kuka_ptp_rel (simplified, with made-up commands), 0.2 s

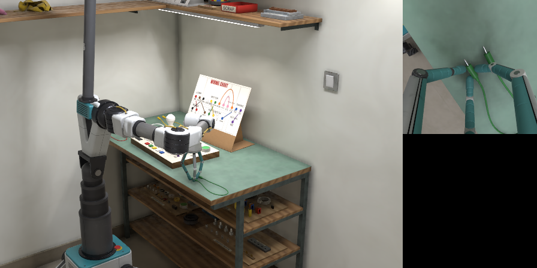R joints 101 86 -102 123 -93 85 -85, 371 -348 833, 0 0 -100, 54 -84 0, 16, tips 0 -15 200, 15 8 200, -11 6 201. Torso joints 276. Base. Camera -1061 -2292 1935, 57 75 -34, 79 -61 0

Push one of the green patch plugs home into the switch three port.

PTP_REL {A1 0.02, A2 0.03, A3 0.01, A4 0.07, A5 -0.01, A6 0.02, A7 0.04}
GRIP(0.0)
SET_thumb({thumb_x 0.0, thumb_y 5.6, thumb_z -1.5})
SET_index({index_x -5.7, index_y -3.0, index_z -2.4})
SET_middle({middle_x 4.0, middle_y -2.7, middle_z -2.6})
